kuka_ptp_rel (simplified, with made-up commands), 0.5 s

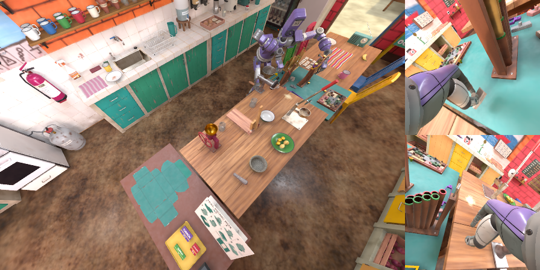R joints 7 135 33 132 82 -43 70, 469 -154 988, 0 0 -100, 98 20 0, 14, tips 15 26 124, 15 68 125, 6 44 74, -10 40 66. L joints 89 103 -76 99 114 -37 -31, 416 508 836, 0 -1 -100, -97 26 0, 2, tips 15 -36 124, 16 -60 125, 7 -45 63, -10 -43 56. Torso joints 332. Base. Camera 1729 -1250 2131, -46 4 -89, 17 98 -5

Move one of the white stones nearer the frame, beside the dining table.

L: PTP_REL {A1 -1.39, A2 -2.64, A3 -2.73, A4 -3.08, A5 1.29, A6 3.81, A7 -2.22}
L: GRIP(0.0)
